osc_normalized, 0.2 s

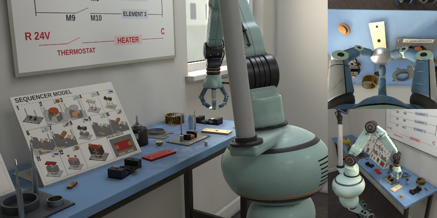R 303 -298 114, 0 -1 -100, 49 87 -1, 43, tips 0 -32 134, 24 14 133, -24 14 133. Base. Camera -560 1165 445, 60 -77 -19, -79 -61 -4

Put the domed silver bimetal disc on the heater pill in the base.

[0.083, 0.296, 0.137, 0.000, -0.001, -0.008, 0.61, 0.000, 0.000, 0.000, 0.000, 0.000, 0.000, 0.000, 0.000, 0.000, 0.000, 0.000, 0.000]
